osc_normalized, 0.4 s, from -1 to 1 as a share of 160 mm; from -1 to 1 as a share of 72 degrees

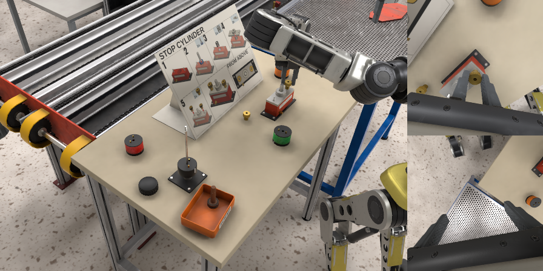R 402 -32 1092, 0 0 -100, 0 100 0, 110. L 391 292 888, 0 0 -100, -25 -97 0, 24. Base. Camera -681 773 1699, 72 -12 -68, -17 -99 0

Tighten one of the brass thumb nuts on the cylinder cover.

[0.000, 0.000, 0.000, 0.000, 0.000, 0.000, -1.00, -0.002, -0.003, 0.000, 0.000, 0.000, -0.040, 1.00, 0.000, 0.000, 0.000]
